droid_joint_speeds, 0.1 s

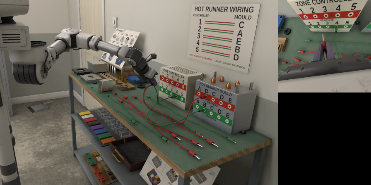R joints -55 105 95 115 125 72 -86, 835 32 143, 67 21 -71, 29 -96 -2, 14. Torso joints 633. Base. Camera 147 -995 505, 48 82 -32, 87 -50 3

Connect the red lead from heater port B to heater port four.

[0.16, -0.13, 0.04, -0.45, -0.11, -0.57, 0.78, 1.00, 0.000, 0.000, 0.000, 0.00]
